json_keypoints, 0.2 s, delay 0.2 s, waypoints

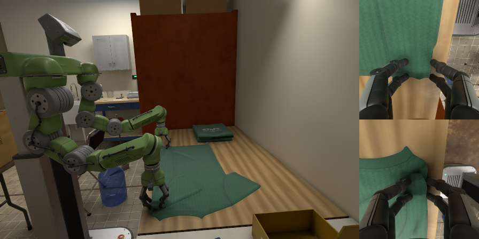R 447 -270 18, 0 0 -100, -100 1 0, 30, tips 19 -23 147, 18 24 146, -18 23 147, -18 -22 146. L 461 314 20, 1 0 -100, -100 1 -1, 44, tips 18 30 147, 18 -30 147, -18 -30 146, -18 31 147. Base. Camera 528 -935 533, 5 97 -25, 100 -6 -5
{"right": {"points": [446.8, -269.9, 138.3, 472.2, -270.4, 18.4, 421.9, -269.8, 18.3], "thumb": [18.5, -22.7, 146.5], "index": [18.4, 23.6, 146.2], "middle": [-18.4, 23.4, 146.6], "ring": [-18.4, -22.4, 146.0]}, "left": {"points": [460.7, 314.0, 139.5, 429.3, 314.2, 19.4, 493.4, 313.6, 19.7], "thumb": [18.3, 30.2, 146.7], "index": [18.4, -29.9, 146.8], "middle": [-18.4, -30.2, 146.4], "ring": [-18.4, 30.6, 146.6]}, "base": [0.0, 0.0, 0.000]}

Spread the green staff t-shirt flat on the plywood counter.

{"right": {"points": [448.5, -269.4, 137.6, 480.6, -270.1, 18.0, 420.1, -269.5, 17.1], "thumb": [18.5, -30.5, 146.5], "index": [18.4, 27.8, 146.3], "middle": [-18.4, 27.7, 146.7], "ring": [-18.4, -31.3, 147.0]}, "left": {"points": [465.6, 314.3, 138.9, 429.0, 314.5, 18.8, 503.2, 313.7, 19.1], "thumb": [18.3, 33.9, 146.7], "index": [18.4, -36.9, 146.8], "middle": [-18.4, -36.0, 146.8], "ring": [-18.4, 34.3, 146.6]}}
